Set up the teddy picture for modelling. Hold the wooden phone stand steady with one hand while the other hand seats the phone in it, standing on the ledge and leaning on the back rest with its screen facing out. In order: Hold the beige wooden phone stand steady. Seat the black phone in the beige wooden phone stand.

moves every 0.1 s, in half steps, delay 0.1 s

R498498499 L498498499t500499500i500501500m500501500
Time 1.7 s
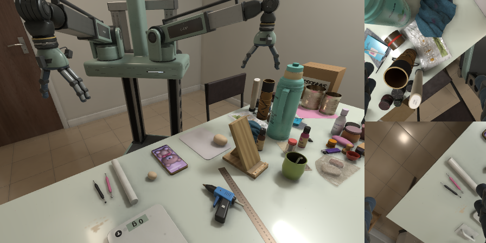C531 R404561400500600500598500481126t500425646i512574647m488574647e402505424 L591563479500600500402500518126t500575645i512426647m488426647e570507490

L492496493500506500500t500489500i500511500m500511500
L482494479500518500500t500492503i500506502m500506502
L466492458500534500500t500497500i500503500m500503500
L452490438500550500500t500499499i500503499m500503499
L442490419500564500500t500500498i500502499m500502499
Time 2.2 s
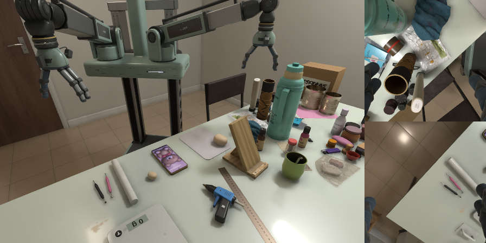C531 R404561400500600500598500481126t500425646i512574647m488574647e402505424 L587562473500600500406500534116t500567647i512434647m488434647e566507486

L435492408500574500500t500498499i500503499m500503499
L434496400500580500500t500497501i500502501m500502501
L435500398500582500500t500486503i500511502m500511502
L440504395500584500500t500499500i500500499m500500499
L445508395499584502500t500495500i500505500m500505500
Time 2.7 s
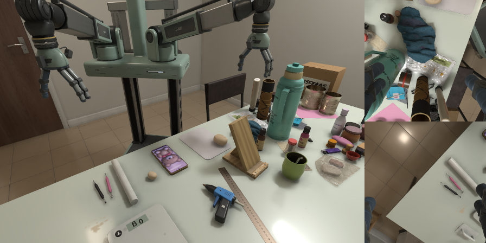C531 R404561400500600500598500481126t500425646i512574647m488574647e402505424 L574561452500600501440500580100t500559648i512442648m488442648e555506468

L449514394497584501500t500505498i500495499m500495499
L451518395497582501500
L454522394498582499500
L458524393500582500500
L462528393500584500500
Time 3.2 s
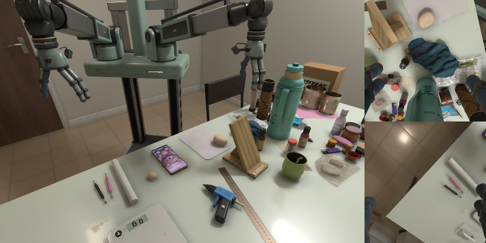C531 R404561400500600500598500481126t500425646i512574647m488574647e402505424 L564566429500600500497500600109t500563646i512437647m488437647e548510449

L467532392500584500500
L471538392498584499500
L474542390498584499500
L479544399499578502500
L482542408499570502500
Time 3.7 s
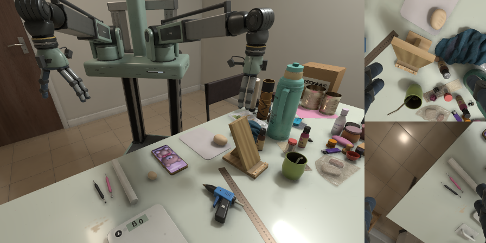C531 R404561400500600500598500481126t500425646i512574647m488574647e402505424 L558574406500600500556500583110t500564646i512437647m488437647e544516427

L488534428500556500500
L492526446498542499500
L495514466498526499500
hold
hold
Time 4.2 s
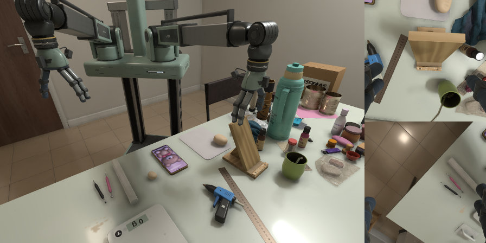C531 R404561400500600500598500481126t500425646i512574647m488574647e402505424 L556580395500600500578500563110t500564646i512437647m488437647e544521417

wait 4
L499496502
hold
hold
L497496501
hold
hold
L503510514504500501500
L508526526507498505500
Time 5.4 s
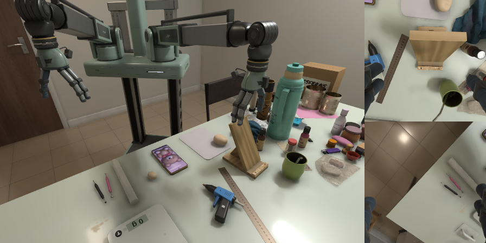C531 R404561400500600500598500481126t500425646i512574647m488574647e402505424 L556580395500600500578500563110t500564646i512437647m488437647e544521417

L510554531508498507500
L508578526510498508500
L505594517508498507500
L503600510507498505500
L502590505
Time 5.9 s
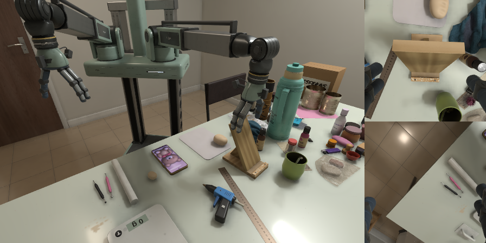C531 R404561400500600500598500481126t500425646i512574647m488574647e402505424 L558594400495600506577500564110t500564646i512437647m488437647e548535418

L499578502
L499558502
L497540501500500500500
L499522502
hold
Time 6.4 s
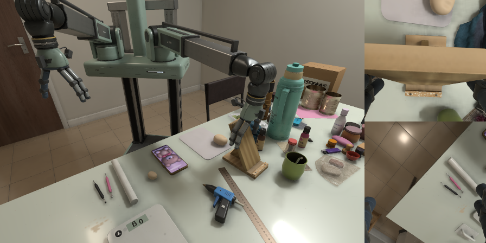C531 R404561400500600500598500481126t500425646i512574647m488574647e402505424 L558609400494600507577500564110t500564646i512437647m488437647e548546417

hold
hold
Lt500494500i500504500m500504500
hold
Li500504500m500504500
Li500504500m500504500
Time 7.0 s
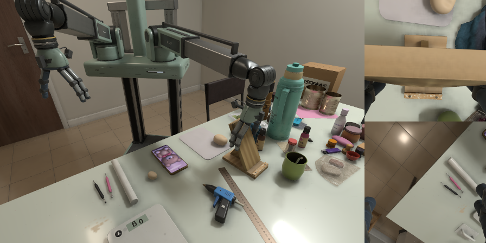C531 R404561400500600500598500481126t500425646i512574647m488574647e402505424 L558609401494600507577500564101t500558646i512441647m488441647e548546418

Li500504500m500504500
Lt500499500i500504500m500504500
Lt500498500i500504500m500504500
Lt500497500i500504500m500504500
Lt500497500i500504500m500504500
Lt500497500i500505500m500505500
Lt500499500i500499500m500499500
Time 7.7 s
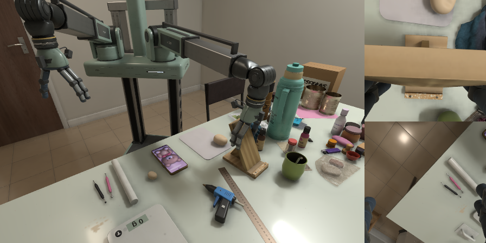C531 R404561400500600500598500481126t500425646i512574647m488574647e402505424 L558609400494600507577500564090t500555646i512448647m488447647e548546418

Lt500491500i500507500m500507500
Lt500480500i500515500m500515500
Lt500472498i500523499m500523499
hold
Lt500471497i500524499m500524499
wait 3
L498490499
L498482499
L498472499
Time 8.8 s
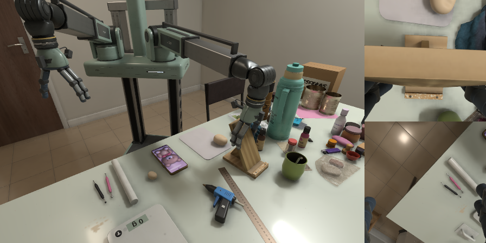C531 R404561400500600500598500481126t500425646i512574647m488574647e402505424 L558609400494600507577500564086t500553646i512449647m488449647e548546417

L497466501
L497466501500496500500
L498470499500494500500
L498480499500494500500
hold
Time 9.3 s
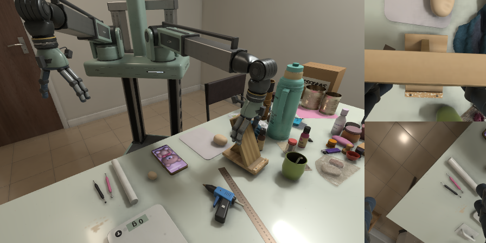C531 R404561400500600500598500481126t500425646i512574647m488574647e402505424 L558603400494600507575500566086t500553646i512449647m488449647e548541417

hold
L497494501
hold
hold
hold
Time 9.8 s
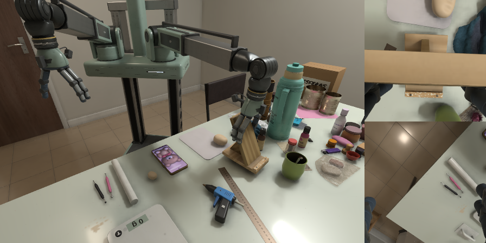C531 R404561400500600500598500481126t500425646i512574647m488574647e402505424 L558603400494600507575500567086t500553646i512449647m488449647e548541417

hold
hold
hold
hold
hold
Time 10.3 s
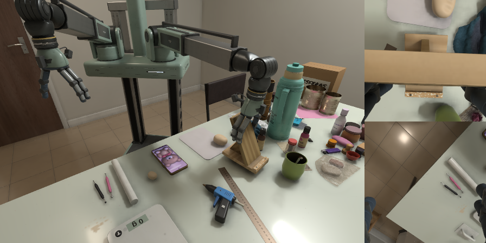C531 R404561400500600500598500481126t500425646i512574647m488574647e402505424 L558603400494600507575500566086t500553646i512449647m488449647e548541417

hold
L498496499500490500500
L495496496500478500500
L493496495500462500500
L490496492500448500500
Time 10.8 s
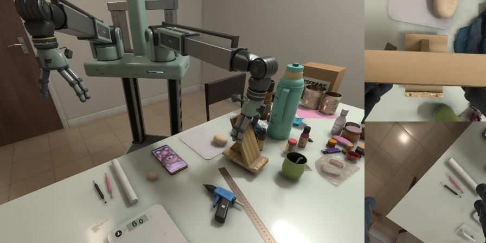C531 R404561400500600500598500481126t500425646i512574647m488574647e402505424 L557603400493600507570500572086t500553646i512449647m488449647e548541417

L488496491500434500500
L487496489500424500500
L490494488500418500500
L490494486500418500500
L492494487498416499500
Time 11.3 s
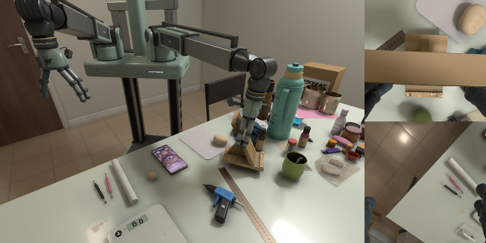C531 R404561400500600500598500481126t500425646i512574647m488574647e402505424 L555603397491600503525499597086t500553646i512449647m488449647e548541417

L494496487498416499500
L497496490500416500500
L499496491500416500500
L501496492500416500500
L503496492500416500500
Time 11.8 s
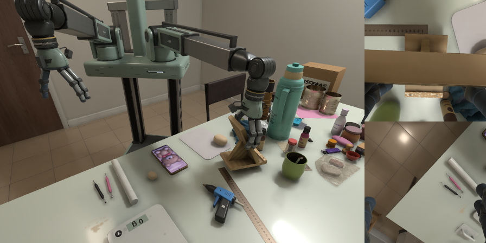C531 R404561399500600500598500481126t500425646i512574647m488574647e402505424 L555603395491600497465500594086t500553646i512449647m488449647e547541418

L505496493500416500500
L506496494500416500500
L508494496500416500500
L510494497500416500500
L511494500500416500500
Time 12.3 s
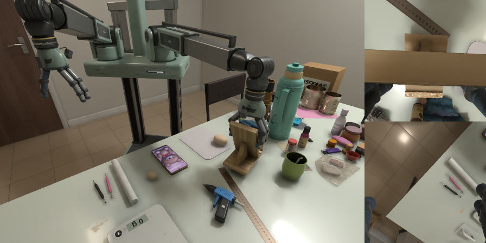C531 R404561399500600500598500481126t500425646i512574647m488574647e402505424 L556603393494600492417499555086t500553646i512449647m488449647e546541419

L512496502501416498500
L513498505501416498500
L513500505501416498500
L514504507500416500500
L516506508498418499500
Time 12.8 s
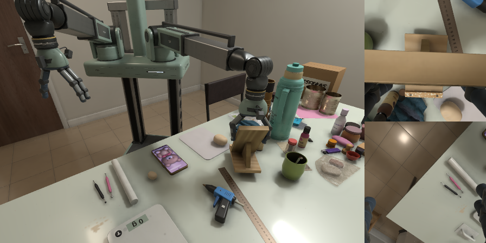C531 R404561400500600500598500481126t500425646i512574647m488574647e402505424 L559603393500600491400500496086t500553646i512449647m488449647e546541421

L514510509498424499500
L512510509500434500500
L508510507500450500500
L507506505500464500500
L503508503500480500500
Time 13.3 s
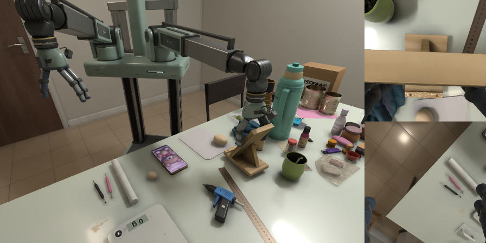C531 R404561400500600500598500481126t500425646i512574647m488574647e402505424 L562606395505600492414500449086t500553646i512449647m488449647e546544421

L499508502
L497510501
L497508501
L497506501
hold
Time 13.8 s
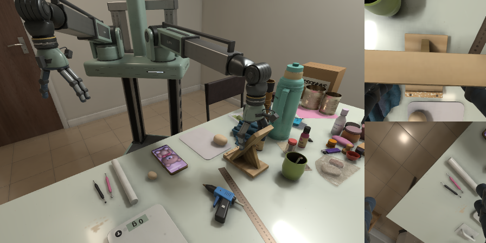C531 R404561400500600500598500481126t500425646i512574647m488574647e402505424 L562609395505600492417500444086t500553646i512449647m488449647e546546421

L499500502
hold
hold
hold
hold
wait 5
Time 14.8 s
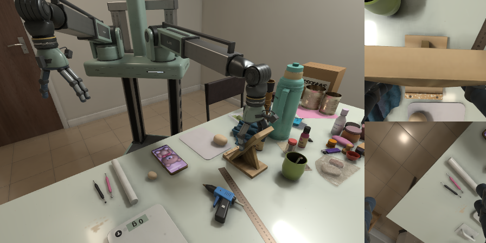C531 R404561400500600500598500481126t500425646i512574647m488574647e402505424 L563609395505600492417500444086t500553646i512449647m488449647e546546421

hold
L498498499t500478499i500517500m500518500
Lt500493500i500506500m500506500
Lt500501500i500499500m500499500
Lt500503500i500497500m500497500
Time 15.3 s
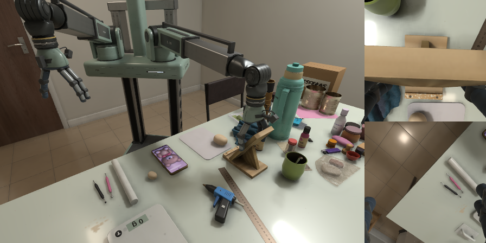C531 R404561400500600500598500481126t500425646i512574647m488574647e402505424 L563609395505600492417500444088t500554645i512449647m488448647e546546421

Lt500504500i500495500m500495500
Lt500510500i500490500m500490500
Lt500508500i500493500m500493500
Lt500504500
hold
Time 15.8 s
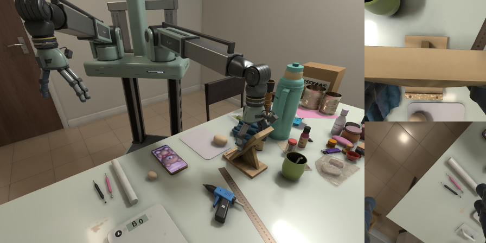C531 R404561400500600500598500481126t500425646i512574647m488574647e402505424 L562609395505600492417500444107t500563646i512439647m488439647e546546421

Lt500499500
hold
hold
hold
hold
R514512497499508491500t500511500i500488500m500488500 L492490510
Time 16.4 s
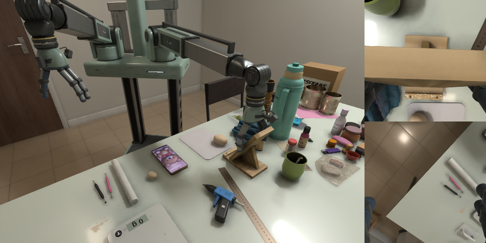C531 R404561400500600500598500481126t500425646i512574647m488574647e402505424 L563609395505600492417500444106t500562645i512439647m488439647e546546421

R534528489501518481500t500512500 L484480522
R563550480502534467500t500511499i500490499m500490499 L469466540502498501500
R584562473506546455500t500507499i500490499m500490499 L453456553504498501500
R598568472509556446500t500506500i500489500m500489500 L434450563
R603564469515560442500t500506500i500489500m500489500 L418450568506500502500
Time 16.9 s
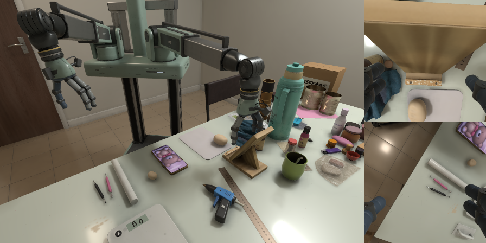C531 R418571395523597500588479458097t500441645i512555647m488555647e402515420 L556603403505600493418500443106t500562645i512439647m488439647e540541429

R600556470520564439500t500506500i500495500m500495500 L401458562
R596548471526564441500t500507500i500496500m500496500 L389468553506500502500
R587538472530564441500t500499500 L381484540506500502500
R579532471534564442500t500508501i500489500m500489500 L375496527506500502500
R569524470538562443500t500503500i500499500m500499500 L374508512505500504500
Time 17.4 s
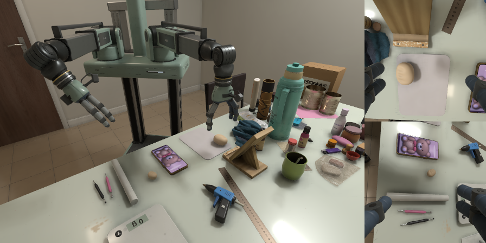C531 R439581389561579496545462420082t500447646i512546647m488546647e400533416 L532597414504600497418501443106t500562645i512439647m488439647e520536439

R561522467541560445500t500507500i500497500m500497500 L374516501
R553518466545558446500t500500499i500504500m500504500 L376522491503500503500
R546514466548556445500 L376528483504500501500
R538512465550554446500t500499500 L377532476
R530510464551552446500 L380534473504500501500
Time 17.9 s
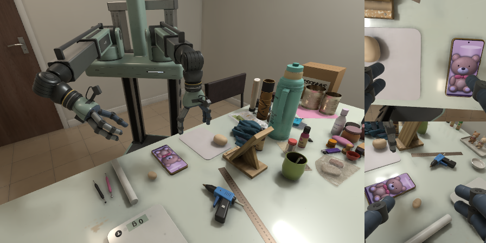C531 R451584381584553487494485401079t500451645i512547647m488547647e399550414 L506603412503600499418502443106t500562645i512439647m488439647e498540437

R520512463553550447500 L393534472
R514510462553548449500 L407530475
R507510469546540455500 L429524478
R503508475536530464500 L447516483
R499504485523518478500 L469510491
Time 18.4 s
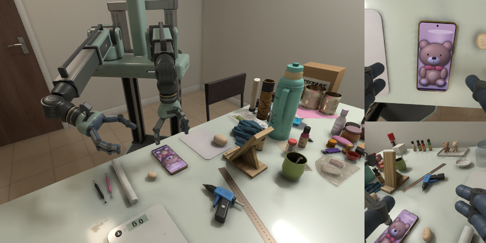C531 R455586374592529473465527410079t500451646i512547647m488547647e397564415 L487609407502600501418502443106t500562645i512439647m488439647e483545431

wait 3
L500498500
hold
hold
R499496502 L500498500
hold
hold
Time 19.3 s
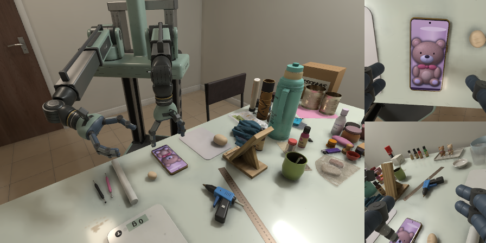C531 R455586373592526471463533413079t500451646i512547647m488547647e397565415 L485610406502600500418502443106t500562645i512439647m488439647e482546431

L500498500
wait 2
R499502502 L500502500
R499516502e500518500 L500516500e501518498
R500534500e500538500 L500534500e501536498
R500550500e500554500 L499550502e501554498
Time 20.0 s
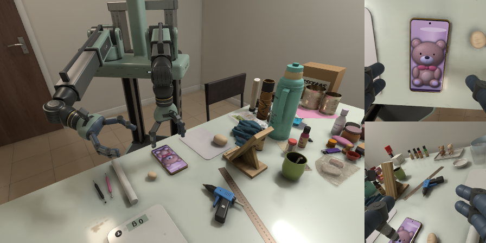C531 R455589373592526471463533413079t500451646i512547647m488547647e397568415 L486613406502600500418502443106t500562645i512439647m488439647e482549430

R500554500e500558500 L497554501e501556498
R499550502e500552500 L497550501e502552501
R499536502 L498536499
L500518500
hold
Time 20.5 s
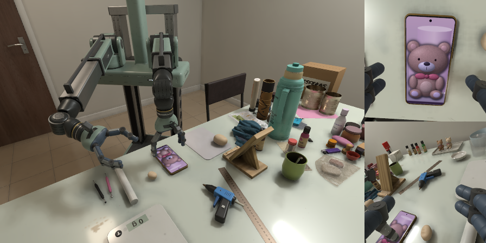C531 R455598373592526471463533413079t500451646i512547647m488547647e397577415 L485622406502600500418502443106t500562645i512439647m488439647e482558430

hold
hold
hold
Rt500510500i500491500m500491500 L498518499501500503500
Rt500513500i500488500m500488500 L497538497
Ri500488500m500488500 L497548497
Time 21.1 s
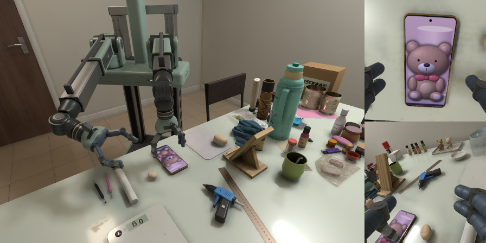C531 R455599373592526471463533413065t500459646i512541647m488541647e397578415 L485625405501600501418501443106t500562645i512439647m488439647e482561430

R497500501t500511500i500488500m500488500 L497542497
Rt500512500i500488500m500488500 L498524499500502500500
Rt500512500i500488500m500488500
Rt500504499i500496499m500496499 L499502502
Rt500513496i500490497m500490497
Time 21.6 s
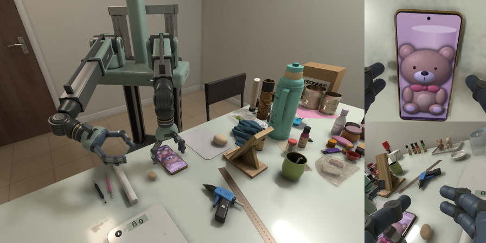C531 R454599373592526471463533413034t500474646i512525647m488525647e397578415 L485631405501600501417501444106t500562645i512439647m488439647e482565429

Rt500504499i500497499m500497499
Rt500511497i500492498m500492498
Rt500497502i500503502m500503502 Lt500495500i500504500m500505500
Rt500504499i500497500m500497500 L500500500
Rt500495502i500502502m500502502 L500504500i500504500m500505500
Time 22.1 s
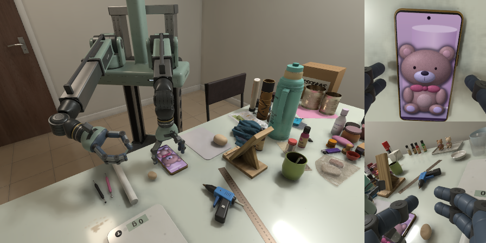C531 R454599373592526471463533413022t500481644i512521646m488521646e397578415 L485631405501600501417501444100t500559645i512442647m488442647e482565429

Ri500501501m500501501 L500508500500498500500t500498500i500504500m500505500
L500508500t500498500i500504500m500505500
L500508500t500498500i500504500m500505500
L500508500498500499500t500497500i500504500m500505500
L499510502t500496500i500504500m500505500
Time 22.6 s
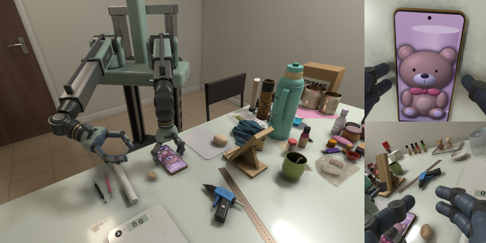C531 R454599373592526471463533413026t500478645i512521647m488521647e397578415 L485633405501600501418501443090t500556645i512447647m488449647e482567429

L499510502t500496500i500505500m500505500
L499510502t500496500i500505500m500505500
L500498500t500496500m500505500
Lt500495500i500505500m500505500
Lt500494500i500505500m500506500
